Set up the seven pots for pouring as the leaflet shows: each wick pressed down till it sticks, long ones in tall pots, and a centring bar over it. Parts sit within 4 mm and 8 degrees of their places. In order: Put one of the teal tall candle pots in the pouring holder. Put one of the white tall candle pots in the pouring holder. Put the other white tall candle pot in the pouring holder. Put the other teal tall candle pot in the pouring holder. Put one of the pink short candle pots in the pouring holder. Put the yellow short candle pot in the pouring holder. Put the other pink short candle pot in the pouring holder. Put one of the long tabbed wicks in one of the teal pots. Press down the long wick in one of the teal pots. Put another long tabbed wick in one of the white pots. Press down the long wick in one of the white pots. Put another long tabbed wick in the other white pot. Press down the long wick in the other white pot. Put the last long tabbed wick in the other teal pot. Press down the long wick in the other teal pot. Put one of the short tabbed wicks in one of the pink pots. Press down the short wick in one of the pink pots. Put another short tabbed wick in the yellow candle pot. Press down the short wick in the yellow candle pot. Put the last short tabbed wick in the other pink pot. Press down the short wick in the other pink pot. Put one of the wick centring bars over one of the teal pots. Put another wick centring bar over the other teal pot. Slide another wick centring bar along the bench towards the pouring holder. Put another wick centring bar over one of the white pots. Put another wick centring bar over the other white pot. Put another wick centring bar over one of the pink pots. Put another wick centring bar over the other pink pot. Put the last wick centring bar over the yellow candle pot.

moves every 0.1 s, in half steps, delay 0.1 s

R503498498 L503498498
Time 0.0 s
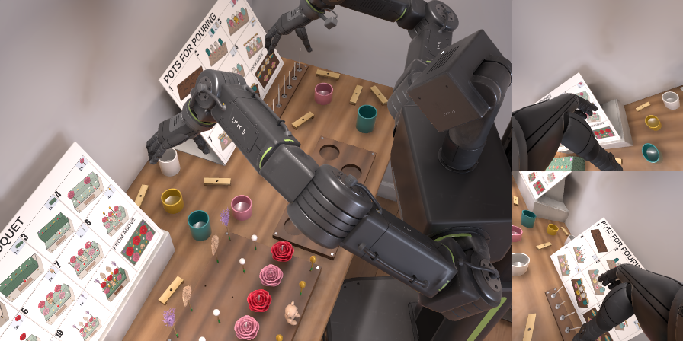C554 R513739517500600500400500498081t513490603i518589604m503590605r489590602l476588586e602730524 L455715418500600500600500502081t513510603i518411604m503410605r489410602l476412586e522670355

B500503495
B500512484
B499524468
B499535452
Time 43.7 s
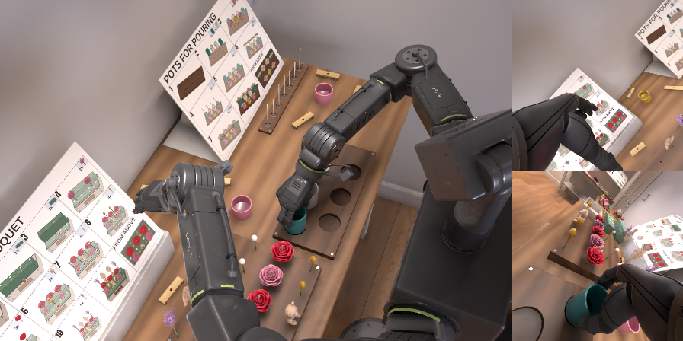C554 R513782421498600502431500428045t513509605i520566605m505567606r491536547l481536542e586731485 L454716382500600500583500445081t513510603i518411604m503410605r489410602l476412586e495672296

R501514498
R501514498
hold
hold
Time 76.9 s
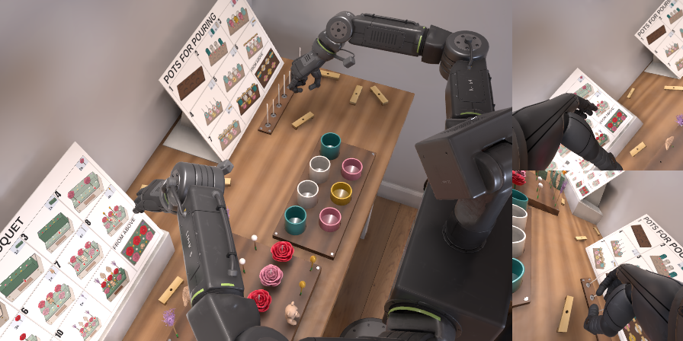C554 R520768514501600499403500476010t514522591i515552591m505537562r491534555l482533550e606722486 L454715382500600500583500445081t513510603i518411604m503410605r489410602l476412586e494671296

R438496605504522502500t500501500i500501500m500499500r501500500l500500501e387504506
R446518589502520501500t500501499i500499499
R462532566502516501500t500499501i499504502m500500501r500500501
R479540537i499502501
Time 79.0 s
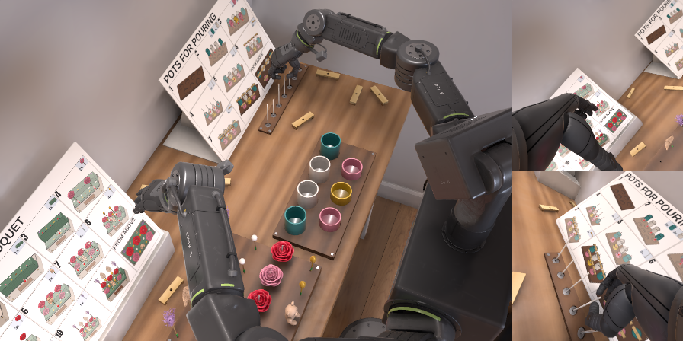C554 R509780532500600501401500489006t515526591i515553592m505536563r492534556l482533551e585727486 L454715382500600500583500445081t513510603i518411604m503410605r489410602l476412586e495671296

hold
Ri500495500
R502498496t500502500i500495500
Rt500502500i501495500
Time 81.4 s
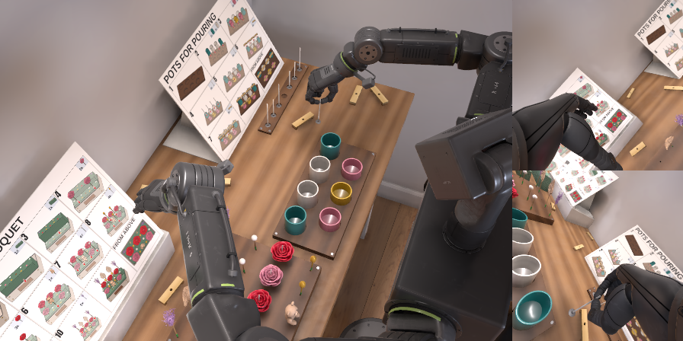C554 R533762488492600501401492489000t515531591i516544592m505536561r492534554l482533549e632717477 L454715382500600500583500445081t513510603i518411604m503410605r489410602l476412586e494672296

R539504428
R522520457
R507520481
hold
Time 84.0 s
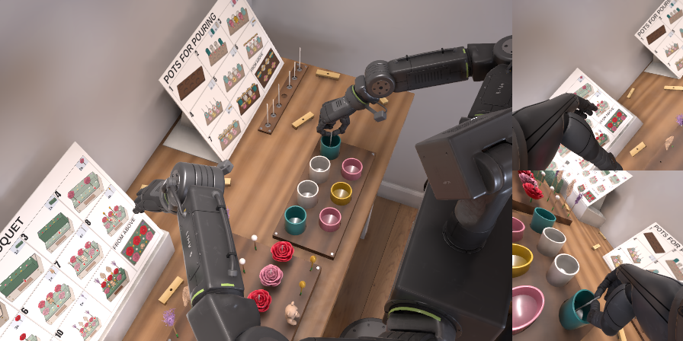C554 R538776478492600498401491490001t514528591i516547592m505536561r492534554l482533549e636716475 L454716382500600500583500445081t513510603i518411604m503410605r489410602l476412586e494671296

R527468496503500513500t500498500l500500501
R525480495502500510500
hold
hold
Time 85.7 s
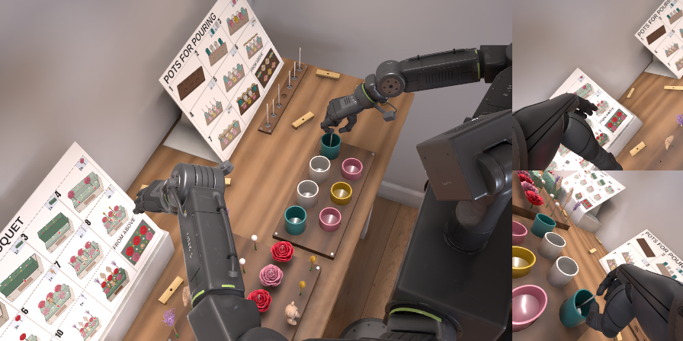C554 R541775478485599498402485490004t514526591i516550589m505536562r492534555l482533550e640715472 L454715382500600500583500445081t513510603i518411604m503410605r489410602l476412586e494671296

R500518500
Ri498505506
Ri498506507
Ri498507508
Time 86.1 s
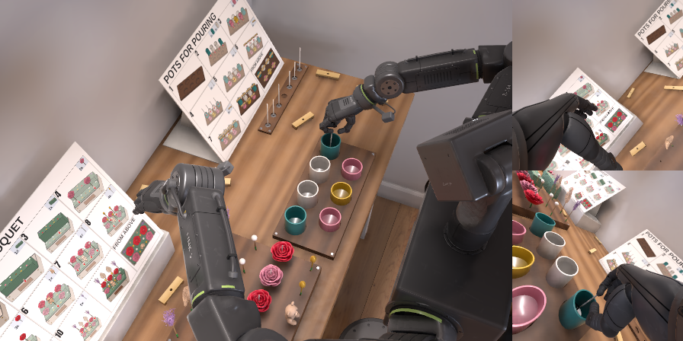C554 R540776478485599498402485490004t514526591i516549588m505536562r492534555l482533550e639715472 L454715382500600500583500445081t513510603i518411604m503410605r489410602l476412586e494672296

hold
Ri497508509
R504510500i497509509
R507504499i497510509e504506497
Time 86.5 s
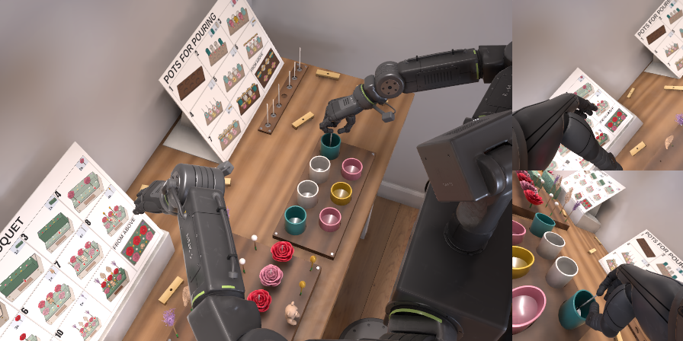C554 R540776478485599498402485490004t514526591i515550589m505536562r492534555l482533550e640715472 L454715382500600500583500445081t513510603i518411604m503410605r489410602l476412586e494672296

R507490499e507506495
R507474499
R504468500i498508505
R503474499i499504502
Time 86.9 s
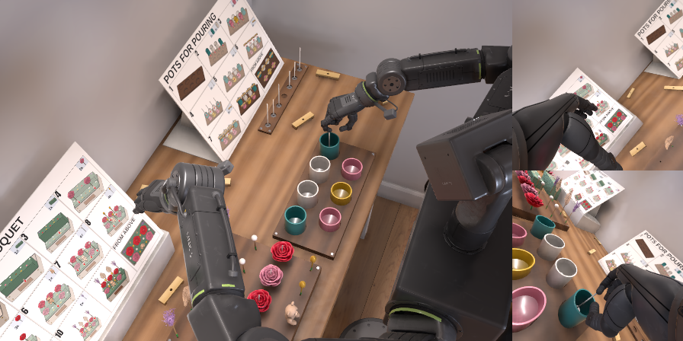C554 R541772478486599498402486490009t514526591i513560597m505536562r492534555l482533550e641716471 L454716383500600500583500445081t513510603i518411604m503410605r489410602l476412586e494672296

Ri501495497
Ri502493495
Ri501493495
Ri501497497
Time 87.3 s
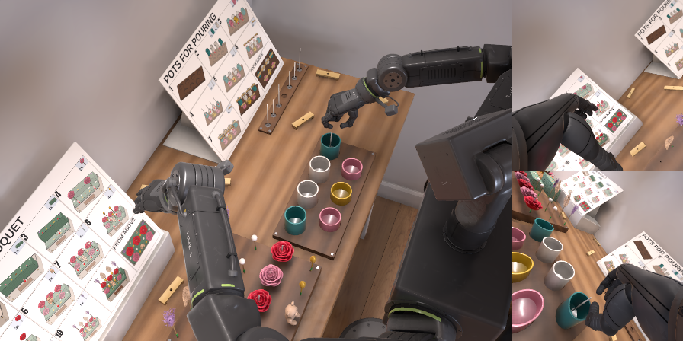C554 R541771478486599498402486490006t514526591i515554593m505536562r492534555l482533550e642716471 L454715382500600500583500445081t513510603i518411604m503410605r489410602l476412586e494672296

R501500498
R502512496
R500524496
R500526496
R500520496
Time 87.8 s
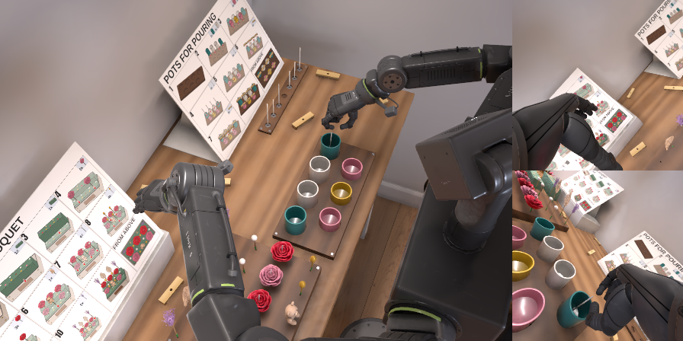C554 R541773478486599498402486490006t514526591i515553592m505536562r492534555l482533550e641716471 L454715382500600500583500445081t513510603i518411604m503410605r489410602l476412586e494672296

R499516497
R498514499
R496516498
R496520498
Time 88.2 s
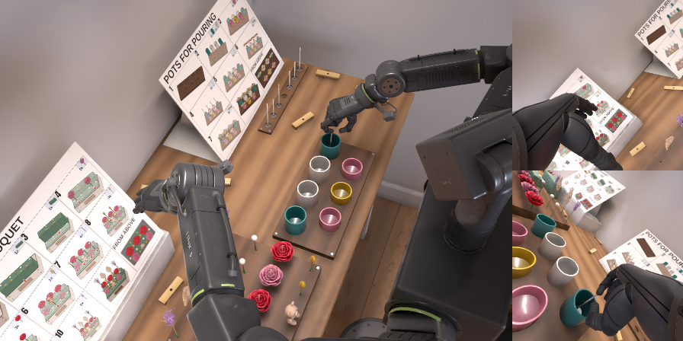C554 R541775478486599498402486490005t514526591i515552590m505536562r492534555l482533550e640716472 L454715382500600500583500445081t513510603i518411604m503410605r489410602l476412586e494671296

R496524500501500498500
R497526501i499503505
R500524500i498504507
Ri498505508
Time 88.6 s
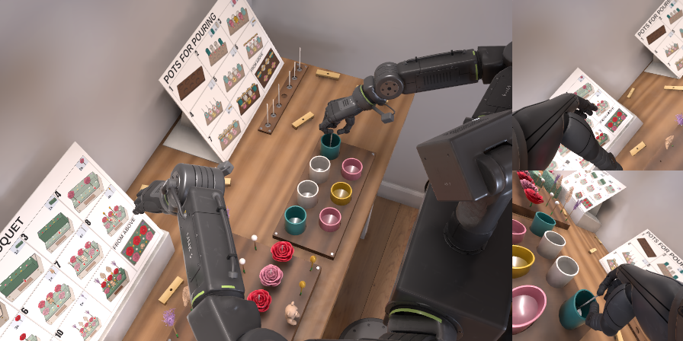C554 R540777478485599499402485490003t514527591i516548585m505536562r492534555l482533550e639716473 L454715382500600500583500445081t513510603i518411604m503410605r489410602l476412586e494672296

hold
Ri497508510
Ri497509510
Ri497510511
R506514501i496511512
R509504500
R511488501i496512511
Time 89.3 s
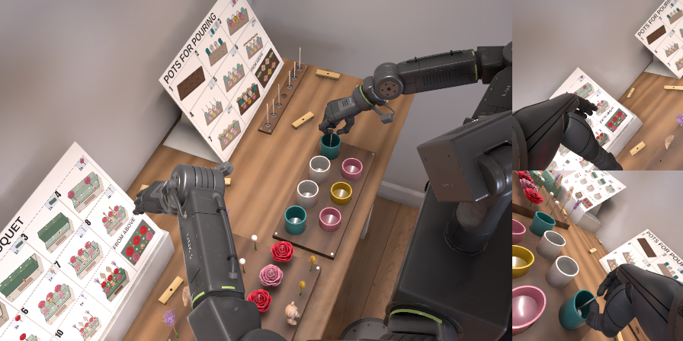C554 R540776478485599499402485490004t514526591i516549587m505536562r492534555l482533550e639716472 L454715382500600500583500445081t513510603i518411604m503410605r489410602l476412586e494672296

R511472501i497512510
R507466499
Ri498506503
Ri500497498
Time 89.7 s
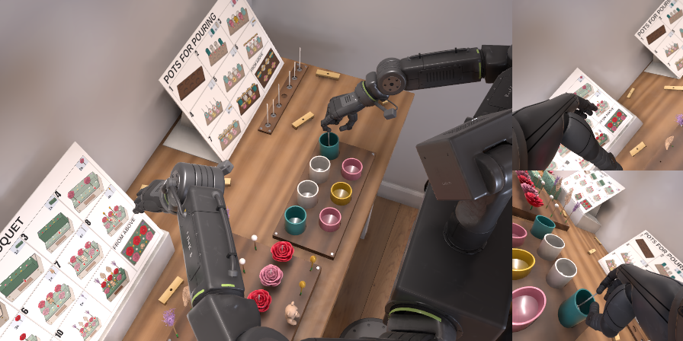C554 R541772478486599499402486490010t514526591i513561598m505536562r492534555l482533550e641715471 L454716383500600500583500445081t513510603i518411604m503410605r489410602l476412586e494672296

Ri502492495
R502496496i502492494
hold
R500498500500502500500
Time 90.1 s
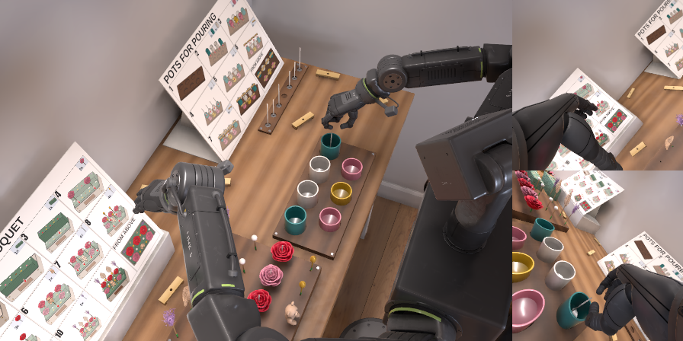C554 R541771478486599499401486490006t514526591i515554593m505536562r492534555l482533550e642715471 L454715382500600500583500445081t513510603i518411604m503410605r489410602l476412586e494672296

R497492510500504500500
R495488524501510498500
R487490556501522498500
R480498589500534496500
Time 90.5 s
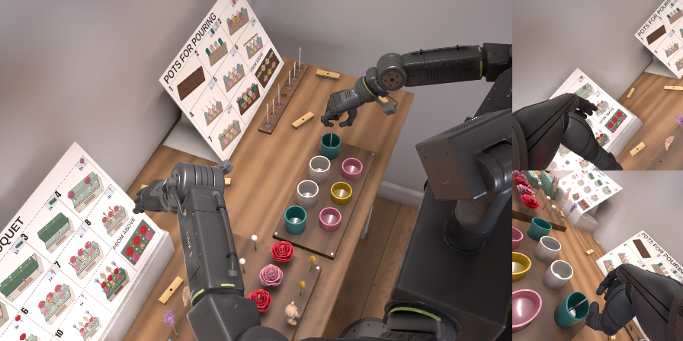C554 R541770481487599499401487493006t514526591i515553592m505536562r492534555l482533550e641715472 L454715382500600500583500445081t513510603i518411604m503410605r489410602l476412586e494671296

R475502613500542496500
R471504624501546494500
R469504630501548494500
R469504630501550494500
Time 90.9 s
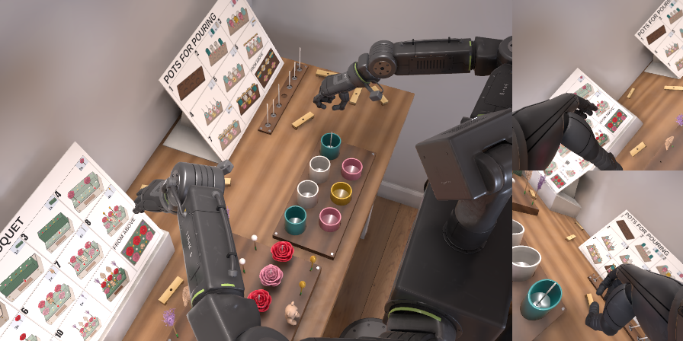C554 R536770499490599501402490516006t514526591i515553592m505536562r492534555l482533550e633717477 L454715382500600500583500445081t513510603i518411604m503410605r489410602l476412586e494671296

R469504632501550494500
R469504632501552494500
R469504632501550494500
R469504632500550496500
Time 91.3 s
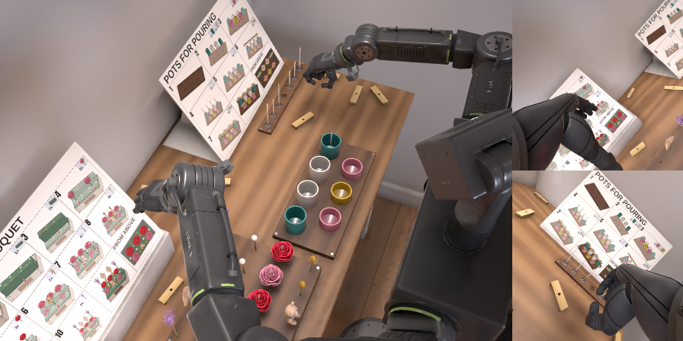C554 R531771521494600502410494543006t514526591i515553592m505536562r492534555l482533550e621720482 L454715382500600500583500445081t513510603i518411604m503410605r489410602l476412586e494671296

R469504632498550495500
R469504632498550495500e390514523
R471504629498550495500e375512518
R472502623500546496500
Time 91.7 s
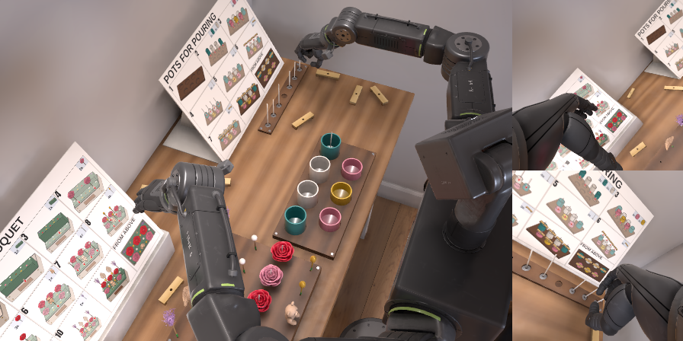C554 R525773546498600500428499569006t514526591i515553592m505536562r492534555l482533550e603723486 L454715382500600500583500445081t513510603i518411604m503410605r489410602l476412586e495672296

R480506593502536496500
R487510561502526496500
R494508530
hold
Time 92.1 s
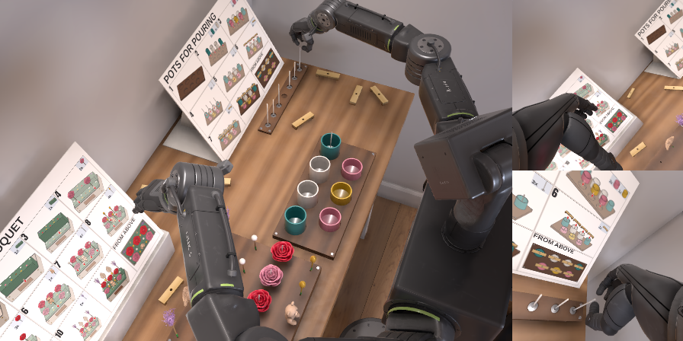C554 R522774559500600499440501580006t514526591i515553592m505536562r492534555l482533550e588724486 L454716382500600500583500445081t513510603i518411604m503410605r489410602l476412586e495672296

hold
hold
hold
R502508496502500501500
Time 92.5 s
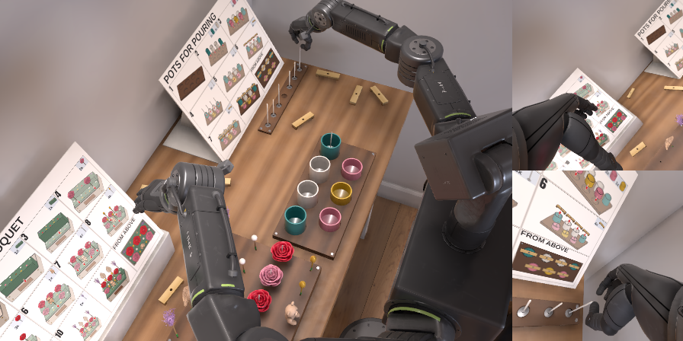C554 R522775560501600500441500581006t514526591i515553592m505536562r492534555l482533550e587725486 L454715382500600500583500445081t513510603i518411604m503410605r489410602l476412586e495672296

R502516496
R504526497
R504526497
R502520496
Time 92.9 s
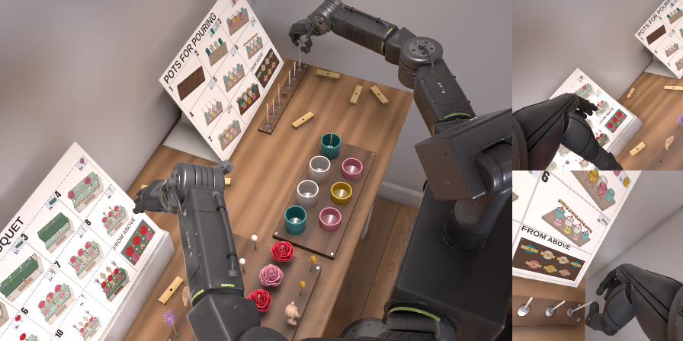C554 R522778560500600501441500581006t514526591i515553592m505536562r492534555l482533550e587726486 L454715382500600500583500445081t513510603i518411604m503410605r489410602l476412586e495672296

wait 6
R502496496
hold
hold
hold
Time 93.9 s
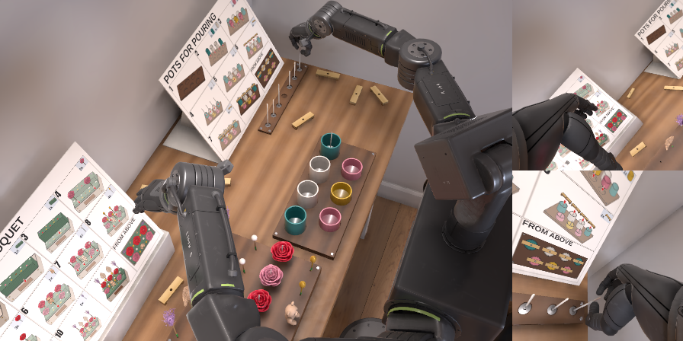C554 R523780560500600501441500581006t514526591i515553592m505536562r492534555l482533550e587727486 L454715382500600500583500445081t513510603i518411604m503410605r489410602l476412586e495672296

R500498496t500502500i500495500
hold
Ri501495500
R502498496t500503500i501494500
Rt500503500i501495500m500500501
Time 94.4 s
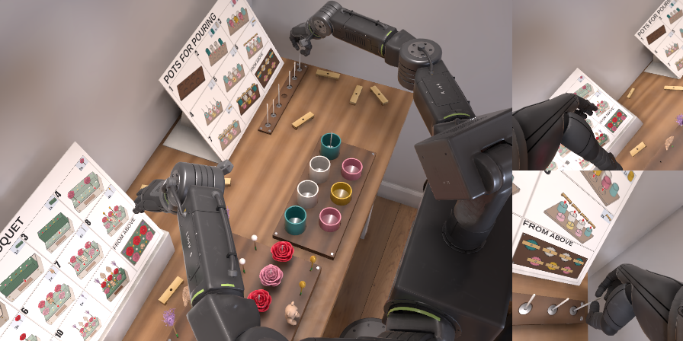C554 R522780560500600501441500581002t515528591i515548592m505536562r492534555l482533550e587727486 L454715382500600500583500445081t513510603i518411604m503410605r489410602l476412586e495672296

Rt500504499i500495499
Rt500504499i500497499
Rt500500499i500499499
Rm500500499
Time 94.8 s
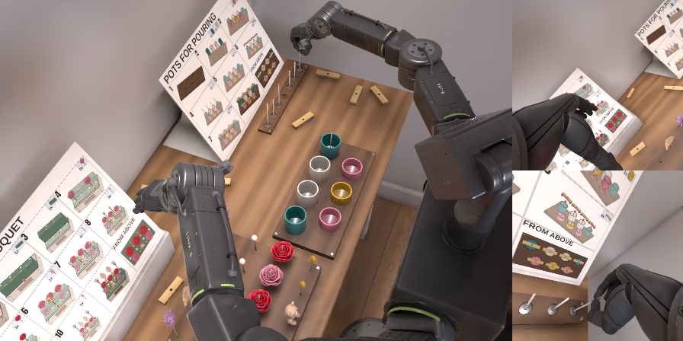C554 R522780560500600501441500581000t514531591i516544592m505536563r492534555l482533550e587727486 L454715382500600500583500445081t513510603i518411604m503410605r489410602l476412586e495672296

Rr500500499l500500499
hold
R502496496t500501500i500499500m500500499
R502484496
R501468489499496502500
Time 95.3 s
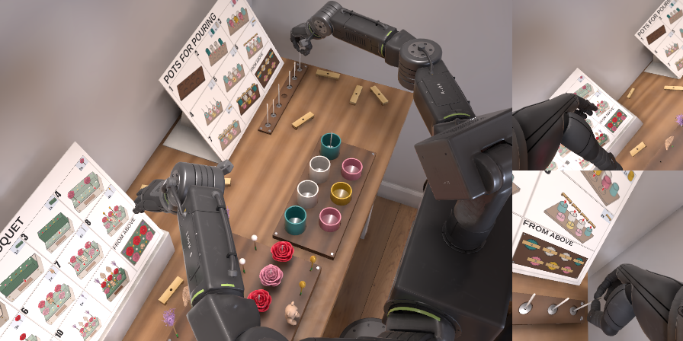C554 R522780560500600501441500581000t514530590i516544592m505536561r492534554l482533549e587726486 L454715382500600500583500445081t513510603i518411604m503410605r489410602l476412586e495672296

R504458457501486503500
R507456419501472503500
R511460385502462501500
R512464365501454503500
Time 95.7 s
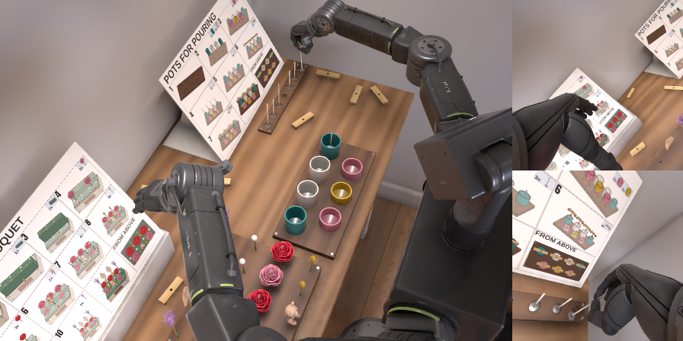C554 R523774552499600501434499575000t514531590i516544592m505536561r492534554l482533549e599724487 L454716382500600500583500445081t513510603i518411604m503410605r489410602l476412586e495672296

R511468358501452503500
R510470355501450503500
R512472356499450502500
R512470356498450504500
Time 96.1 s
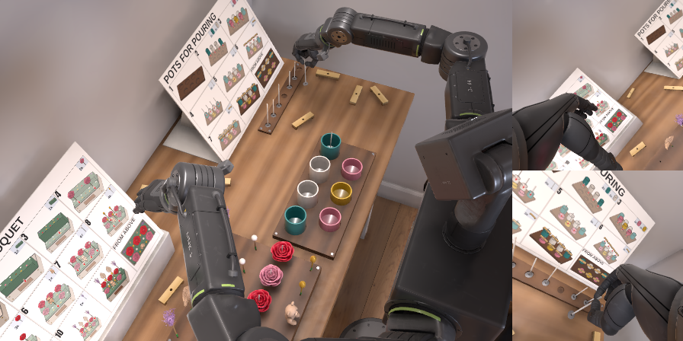C554 R525768527497600503415496552000t514531590i516543592m505536561r492534554l482533549e615721484 L454716382500600500583500445081t513510603i518411604m503410605r489410602l476412586e494672296

R512470356498450504500
R512470356498450504500
R509470357498450504500
R511470358497450501500
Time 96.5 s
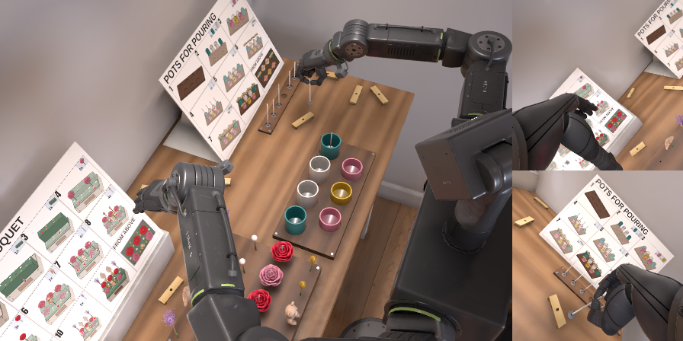C554 R526764506495600502405495529000t514531590i516543592m505536561r492534554l482533549e624719481 L454715382500600500583500445081t513510603i518411604m503410605r489410602l476412586e494672296

R511472358497450501500
R511470358498450504500
R511472358498450504500i500499499
R511474358498450504500
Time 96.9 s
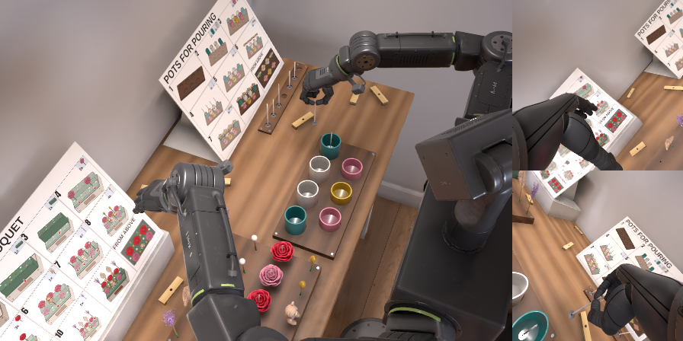C554 R528759483493600500400493502000t514531590i516543592m505536561r492534554l482533549e629717479 L454716382500600500583500445081t513510603i518411604m503410605r489410602l476412586e494672296

R510494369496454503500
R508516386497460501500
R505534422497472501500
R504540457
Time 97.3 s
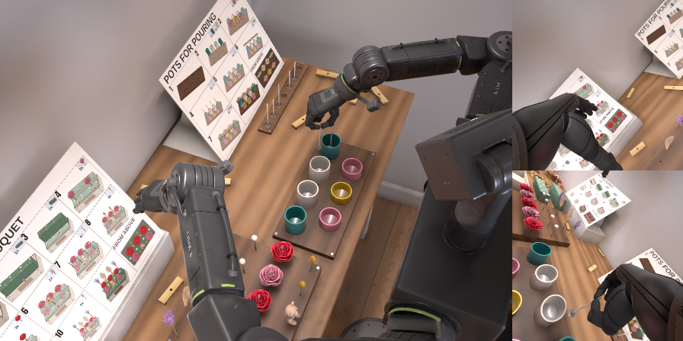C554 R529759463492600498403492477000t514531590i516543591m505536561r492534554l482533549e628717479 L454715382500600500583500445081t513510603i518411604m503410605r489410602l476412586e494672296

R503530481
hold
R502504496
hold
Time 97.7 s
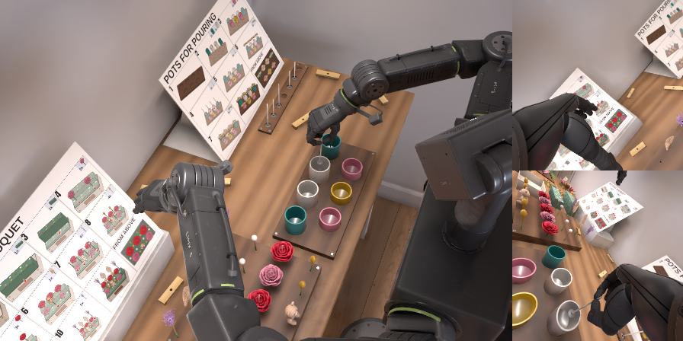C554 R529764459492600497404492473000t514531590i516543591m505536561r492534554l482533549e628717479 L454716382500600500583500445081t513510603i518411604m503410605r489410602l476412586e494672296

Ri500499500
hold
hold
hold
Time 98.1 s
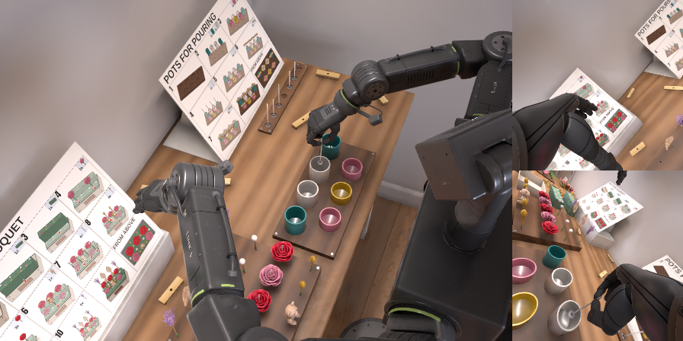C554 R529764459492600497404492473000t514531590i516543592m505536561r492534554l482533549e628717479 L454715382500600500583500445081t513510603i518411604m503410605r489410602l476412586e494672296

R501500498
hold
hold
R501512498
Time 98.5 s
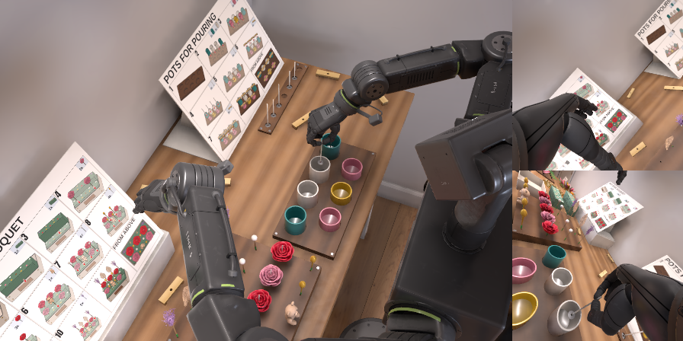C554 R529764459492600497404492473000t514531590i516543592m505536561r492534554l482533549e628717479 L454715382500600500583500445081t513510603i518411604m503410605r489410602l476412586e494672296

R502530496501500503500
R502556496
R503572495
R503568495501500503500
